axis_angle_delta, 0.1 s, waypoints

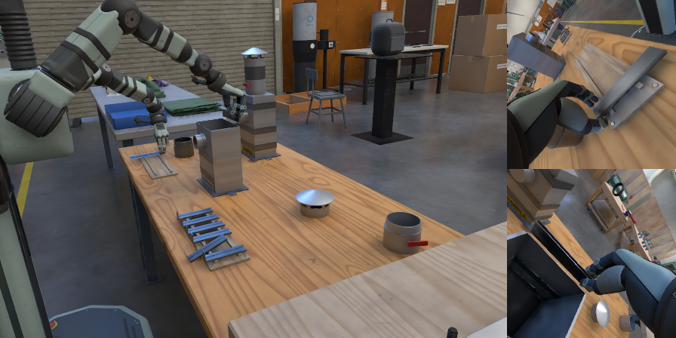R 626 -38 251, 6 -2 -100, 100 2 6, 0, tips 12 33 105, 20 45 106, 5 45 105, -9 36 47. L 465 452 31, 0 0 -100, 0 100 0, 32, tips 12 -16 104, 20 -62 106, 6 -61 105, -8 -34 55. Base. Camera 149 -1202 521, 39 85 -34, 90 -43 -4

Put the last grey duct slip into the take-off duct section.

right position: 0.0 0.0 -0.7; rotation: -0.70 0.71 -0.13 0.2; thumb: 0.2 1.5 -0.6; index: -0.2 -1.0 -0.4; middle: 0.0 -0.6 -0.2; ring: 0.0 0.0 0.0
left position: 0.0 0.0 -0.5; rotation: 0.46 -0.89 -0.05 0.3; gripper: 2.2; thumb: 0.0 -0.5 0.0; index: 0.0 0.6 0.0; middle: 0.0 0.5 0.0; ring: 0.0 -0.1 0.0
base: 0.0 0.0 0.0
